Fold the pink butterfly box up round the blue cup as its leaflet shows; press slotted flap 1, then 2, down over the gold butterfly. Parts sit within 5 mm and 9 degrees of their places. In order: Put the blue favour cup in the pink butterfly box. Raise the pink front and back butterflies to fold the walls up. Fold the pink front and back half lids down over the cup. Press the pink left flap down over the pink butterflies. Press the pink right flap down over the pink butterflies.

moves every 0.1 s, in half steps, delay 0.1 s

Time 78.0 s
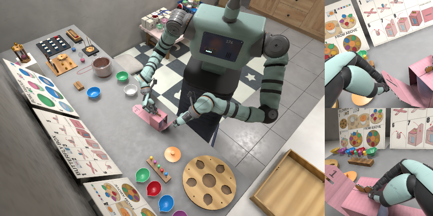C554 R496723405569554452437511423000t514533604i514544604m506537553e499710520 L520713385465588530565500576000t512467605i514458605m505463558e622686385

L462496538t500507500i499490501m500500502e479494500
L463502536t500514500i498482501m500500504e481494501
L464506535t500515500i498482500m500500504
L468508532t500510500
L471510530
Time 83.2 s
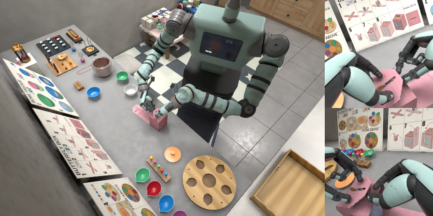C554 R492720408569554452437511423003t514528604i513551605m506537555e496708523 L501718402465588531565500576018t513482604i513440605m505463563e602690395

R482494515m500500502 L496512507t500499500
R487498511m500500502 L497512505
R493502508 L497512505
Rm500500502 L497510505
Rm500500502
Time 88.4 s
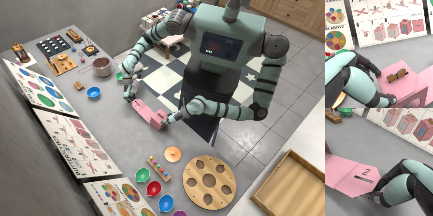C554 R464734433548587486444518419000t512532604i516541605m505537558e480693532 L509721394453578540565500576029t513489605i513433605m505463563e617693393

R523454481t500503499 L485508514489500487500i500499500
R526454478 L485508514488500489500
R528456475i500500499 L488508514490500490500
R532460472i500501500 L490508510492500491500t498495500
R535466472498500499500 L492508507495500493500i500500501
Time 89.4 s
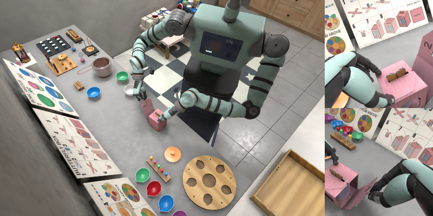C554 R482712417545588482441513420000t512532604i516541605m505537558e472693522 L506721397464588530565501576028t511488604i513432606m505463563e607691394

R534504473491504504500t500484500i499523502m500500504 Lt501497500
R532508477493504505500i498522501m500500504 Lt501498500
R528510479494504503500i498512498
R524514482494504503500t500498500i499503498 Lt502498500
R520516486494504503500i499499499 Lt502499500i500501499
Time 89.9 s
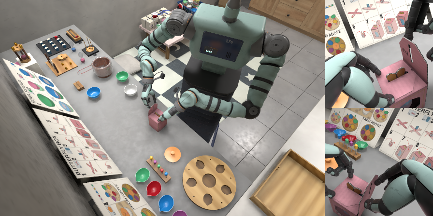C554 R492711409539588474437505422021t512516604i513563607m505536562e476699514 L505721397464588530565501576028t511488604i513432606m505463563e607691394

R515518490494504503500i500497499
R508516493t500501500
R504514498i500497499 Li499502500
R499510502500500500500i500498500
Rt501501501i500498500 Lt502499501i499502501
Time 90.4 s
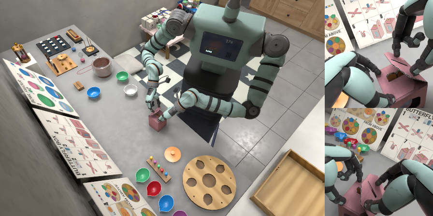C554 R497714405536588470435500424019t512517604i513561605m505536563e480703511 L505722397464588530565501576028t512488604i513432605m505463563e607691394

Ri500498500
hold
Rt500501500
Ri500501500 Lt500500499
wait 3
R495508501 L496506502t499502500i499500500
R496510500498502499500 L497504498
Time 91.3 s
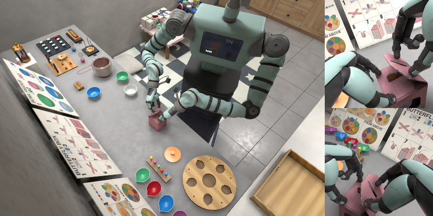C554 R497714405536588470436500424017t513518605i513560605m505536563e480703511 L505721397464588530565501576028t514489604i513433606m505463563e608691394

R497510501 L498504496t499502500i499499499
R497510501 L499506497i499497499
R497510501 L497508501i500497500
R500512500 L498508503i500497500
R501514498 Li500497500
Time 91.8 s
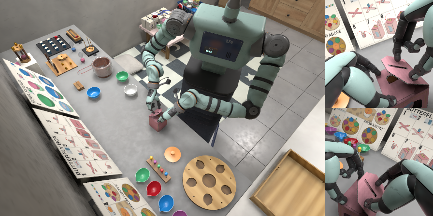C554 R497715404535588469435500424017t513518605i513560605m505536563e481704510 L505721396464588530565501576031t513491604i512433605m505463563e607690393

R499516497i500501501 Li500497500
R499518497 Li500496501
R498518499 L498508503
R498518499
R499518502 Lt499499501
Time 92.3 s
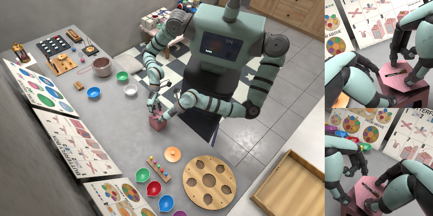C554 R498719403536588469435500424018t513518605i513561606m505536563e482705509 L505721396464588530565501576032t513491604i513430606m505463563e607690393

R499516502 Lt499498501
R496516502 Lt500494500i500503500m500500499
R495514504 Lt500490499i500508499m500500497
R495512504i500499499 Lt500487498i500510499
Lm500500497
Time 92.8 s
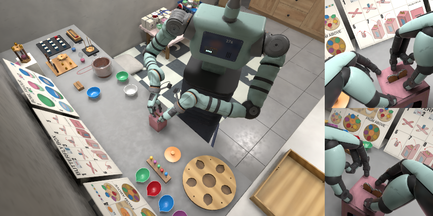C554 R499721402536588469435500424018t514518605i513561606m505536563e483705510 L505721396464588530565501576030t513490605i513432606m505463561e607690393

Lt501491499i500504500m500500497
Rt498499500 Lt501495500i500499500
Lt501497500i500497500m500500497
Rt497498500 Lt501498500i500496500
Lt501499500i499495500m500500499
R495506504 L499506502t501500500i499494500m500500502
R492492507t496497500 L501492498m500500503
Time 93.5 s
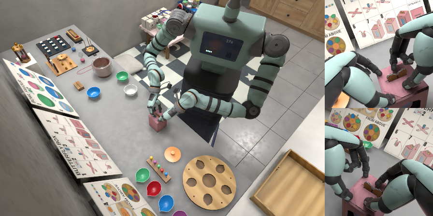C554 R499721402536588469435500424016t514519604i513560605m505536563e483706510 L505721396464588530565501576027t512488605i514435605m505463556e607690393

R487476511t496494500i500504501 L506478494
R475468523t499490500i499509500 L517468487t500503500i500496500m500500502
R461468535t502490500i500511500 L526462478t500508500i500494500m500500503
R451470541t502493500 L532460472t500511500i500492500m500500504e550462453
R447474544 L534464469
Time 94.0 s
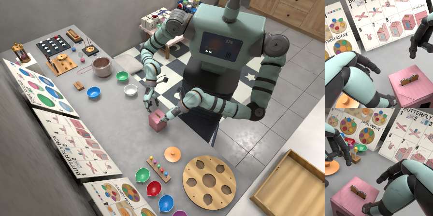C554 R492713407535588469435500424031t512509604i513569605m505536563e479702513 L510713391464588530565501576036t513493605i513426605m505463560e611687389

R456482537501502498500 L526474475501502498500
R469492526 L515486486
R483498513 L507496495
R493504508
L500502504
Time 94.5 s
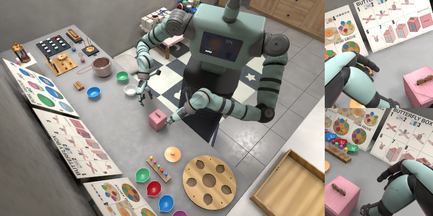C554 R484708413535588469434500424035t513507604i513572605m505536563e474696520 L515708385465588530566500575045t513500605i513422605m505463563e617682384

hold
hold
hold
hold
R497506505
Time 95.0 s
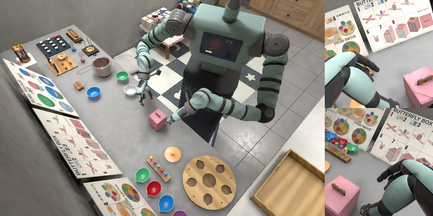C554 R485708413535588469434500424035t513507604i513572605m505536563e475696520 L515707385465588530566500575045t513500605i513422605m505463563e617682383

hold
hold
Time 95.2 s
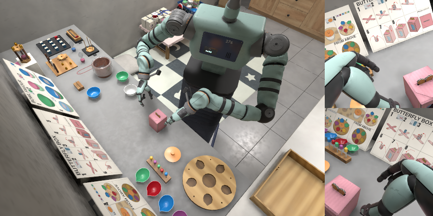C554 R485708413535588469434500424035t513507604i513572605m505536563e475696520 L515707385465588530566500575045t513500605i513422605m505463563e617682383

hold
R497506505
done
